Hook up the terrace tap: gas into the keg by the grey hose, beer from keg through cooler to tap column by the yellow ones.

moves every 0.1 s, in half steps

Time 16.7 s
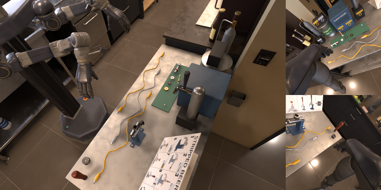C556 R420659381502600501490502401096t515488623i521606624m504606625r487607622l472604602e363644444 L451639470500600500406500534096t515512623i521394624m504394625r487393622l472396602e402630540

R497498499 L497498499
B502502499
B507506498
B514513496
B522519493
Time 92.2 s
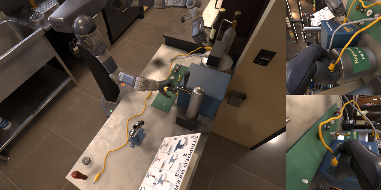C556 R524704393559573466549500587013t515526624i517564625m506544574r490540566l478540559e439700434 L577663453560571463553500585014t514474624i515433625m507457574r490460566l479461560e519644552

R511494484i494508501
R513498486 Li501501500
R514500487i494507501
R517500488i494507501
R517500493
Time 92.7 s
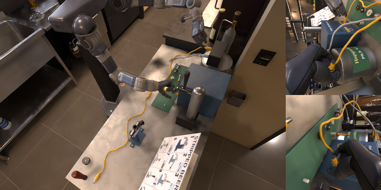C556 R524704393560573466549500587013t515526624i515565625m506544574r490540566l478540559e439701434 L577663453560571463553500585015t514474624i515432626m507457574r490460566l479461560e519644552

R509500496i494508501
R503498501i494509501
R494498507i495510501
R490498511499502498500i495509500
R490498513i495508500
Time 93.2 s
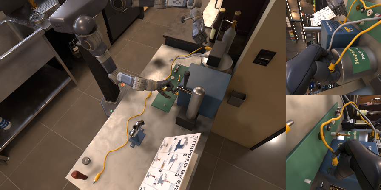C556 R522705393560572464551500586015t515526624i514569626m506544574r490540566l478540559e436702435 L577663453559572463553500585014t514474624i516434625m507457574r490460566l479461560e519644552

hold
Ri496505500 Li500499500
hold
Ri496504499
hold
R498494510i497503499
R491484515500502500500 Li500499501
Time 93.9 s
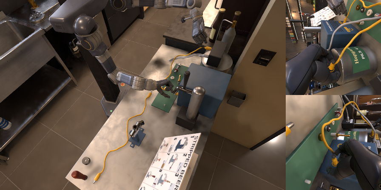C556 R522704394560572464552500586016t515526624i514570625m506544574r490540566l478540559e435702436 L577663453559571463553500585014t514474624i515433625m507457574r490460566l479461560e519644552

R489472520500504500500i497503500
R496466517500504500500i499499500 Li499499501
R509468511i501496500
R527482508i501495500
R537498506
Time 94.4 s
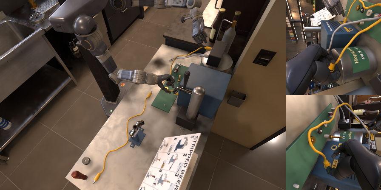C556 R523697397559572462554500584015t515526624i515569625m506544574r490540566l478540559e437701436 L577663453559571463553500585014t514474624i515432626m507457574r490460566l479461560e519644552

R537516499
R527530493
R517532493
R507524495 Li501500500
R501512497
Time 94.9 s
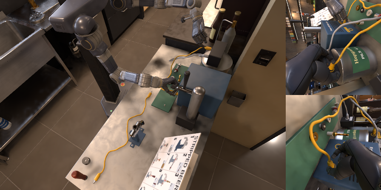C556 R530704396559572462554500584015t515526624i515568625m506544574r490540566l478540559e439701435 L577663453559571463553500585014t514474624i515433626m507457574r490460566l479461560e519644552

Li501500499
R498500501
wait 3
Li500500501
hold
R499500503
hold
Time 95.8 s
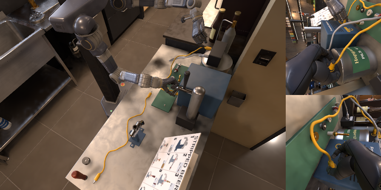C556 R530704396559572462554500584015t515526624i515568625m506544574r490540566l478540559e438701435 L577663453559571463553500585014t514474624i515433625m507457574r490460566l479461560e519644552

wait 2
Ri500499500
Rt500504500i500495500
Li499500500
Rt500504500i500495500
Rt500499500i501495500
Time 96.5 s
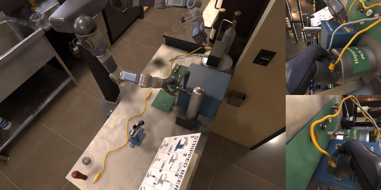C556 R530705396559572462554500584009t515529624i515563626m506544574r490540566l478540559e438701435 L577663453559571463553500585014t514474624i515433625m507457574r490460566l479461560e519644552

Ri501495500
Ri501494500
Ri500495500
Rt500505499i500495498
Rt501515496i502486494m500500497r500500498l501500498 Li500501500
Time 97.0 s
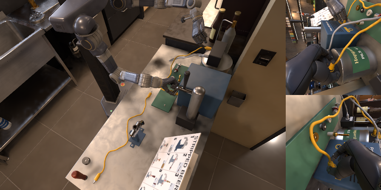C556 R530704396559572462554500584008t515527624i516557626m506544574r490540566l478540559e438701435 L577663453559571463553500585014t514474624i515433625m507457574r490460566l479461560e519644552

Rt502524492i504478489r500500497
Rt502525491i504477489m500500497l501500497
Ri504477489m500500497r500500497
R498498501m500500497r500500497l501500498
Rm500500497l500500498
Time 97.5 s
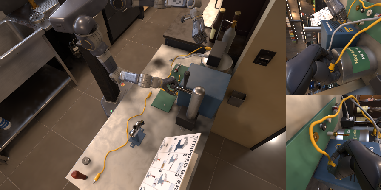C556 R530704396559572462554500584005t515530624i517556625m506544569r490540562l479540556e438701435 L577663453559571463553500585014t514474624i515433625m507457574r490460566l479461560e519644552

R496498502t502520493i502481491m500500497r500500497l500500498 Li501500501
R495498504t502513497i502488496m500500497l500500498
R495500504t502510498i498491497m500500497r500501497l500501498
Rt501514497i492491497m500500497l500501498
Rt502512497i497490496m500500497r500501498l500501498 Li500499500
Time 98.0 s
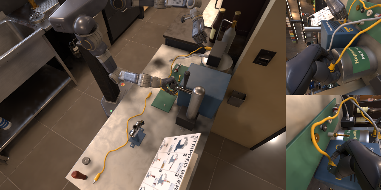C556 R529705397559572462554500584003t514531624i517555625m506544564r490541558l479541553e437701436 L577663453559571463553500585014t514474624i515433626m507457574r490460566l479461560e519644552

Ri500489496m500501498r500501498l500501498
Rt503514496i502487495 L500504500
Rt503517495i502484494r499501499l500501499 Li500500499
Rt503519494i502482493r499502499
Rt503522493i503480491
Rt504525491i504477489
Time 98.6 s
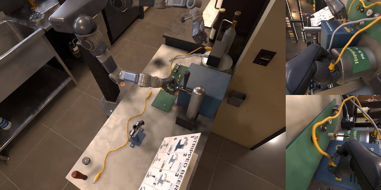C556 R529705397559572463554500584003t513531624i516554625m506545563r490543556l478542551e437701436 L577663453559571463553500585014t514474624i515432625m507457574r490460566l479461560e519644552

Rt505527490i505476488
hold
Li500500501
hold
Rt503516496i502487495m500500501r500500502l500499501
R499496498t502489503i499517503m500500504r501497503l500500503
R496492502t502468502i498543501m500500507r500498506l501497506
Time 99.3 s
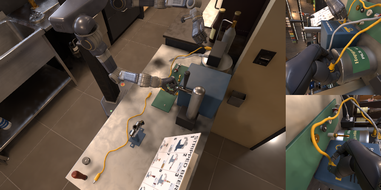C556 R529705397559572463554500584004t513531624i516554625m506545563r490543557l478541551e437701436 L577663453559571463553500585014t514474624i515433626m507457574r490460566l479461560e519644552

R493490503t501460499i498548499m500499509r500498508l501498507
R487482510i500534497
R479468516503500501500t500485497i501512497m500499505r500500504l500500503
R478444529509504505500t500496499r500500502
R484422539512510508500i500501500
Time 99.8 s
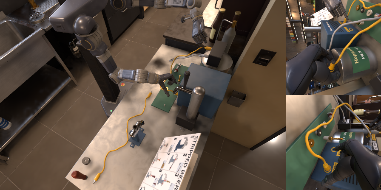C556 R525696401557573464555499584065t515491624i515599626m506543574r490540566l478539559e438701436 L577663453559571463553500585014t514474624i515433626m507457574r490460566l479461560e519644552

R504410544518516512500e565474494
R525406544523520514500e590460492
R543410540528524514500
R553416538528526514500
R562420537528528514500
